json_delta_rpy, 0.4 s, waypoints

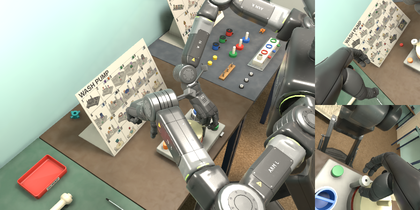R 278 1 948, -1 1 -100, -94 35 1, 34, tips 15 22 125, 24 71 126, 6 72 125, -10 40 66, -22 39 59. L 422 250 1142, 1 0 -100, -77 64 0, 62, tips 15 -8 124, 24 -85 125, 7 -85 125, -10 -41 66, -22 -39 60. Base. Camera 170 861 1927, 23 -65 -72, -94 -34 1

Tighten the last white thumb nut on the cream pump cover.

{"right": {"position": {"x": 1.3, "y": 1.6, "z": -0.2}, "rotation": {"roll": 0.0, "pitch": -0.2, "yaw": 32.8}, "grip": 0.23, "thumb": {"thumb_x": 0.0, "thumb_y": 7.0, "thumb_z": 0.0}, "index": {"index_x": 0.0, "index_y": -6.4, "index_z": 0.0}, "middle": {"middle_x": 0.0, "middle_y": -5.0, "middle_z": 0.0}, "little": {"little_x": 0.2, "little_y": 0.0, "little_z": 0.1}}, "left": {"position": {"x": -0.2, "y": 1.1, "z": 0.2}, "rotation": {"roll": -0.1, "pitch": 0.0, "yaw": 0.0}, "thumb": {"thumb_x": 0.0, "thumb_y": -0.1, "thumb_z": 0.0}, "index": {"index_x": 0.0, "index_y": -0.2, "index_z": 0.0}, "middle": {"middle_x": 0.0, "middle_y": -0.2, "middle_z": 0.0}, "ring": {"ring_x": 0.0, "ring_y": 0.0, "ring_z": 0.1}, "little": {"little_x": 0.2, "little_y": -0.1, "little_z": 0.0}}, "base": {"forward": 0.1, "left": 0.0, "turn_left": 0.0}}
